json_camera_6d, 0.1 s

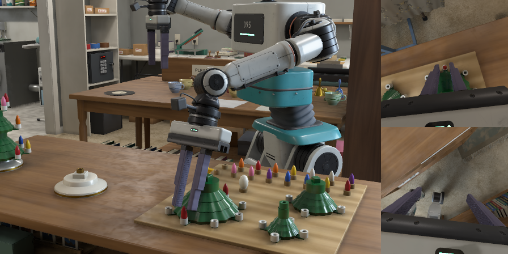R -114 -224 1721, 0 97 23, -38 -21 90, 128. L -11 158 1024, -21 97 -9, -82 -13 56, 28. Base. Camera 1203, 0 -97 -23
{"right": {"position": [-0.114, -0.224, 1.721], "rotation": [-0.925, 0.087, -0.369, -0.379, -0.208, 0.902], "gripper": 0.128}, "left": {"position": [-0.011, 0.158, 1.024], "rotation": [-0.530, -0.191, -0.826, -0.821, -0.128, 0.557], "gripper": 0.028}, "base": [0.000, 0.000, 0.000]}

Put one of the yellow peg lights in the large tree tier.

{"right": {"position": [-0.114, -0.224, 1.721], "rotation": [-0.925, 0.087, -0.369, -0.379, -0.208, 0.902], "gripper": 0.128}, "left": {"position": [0.003, 0.114, 1.022], "rotation": [-0.503, -0.187, -0.844, -0.840, -0.121, 0.528], "gripper": 0.028}, "base": [0.000, 0.000, 0.000]}
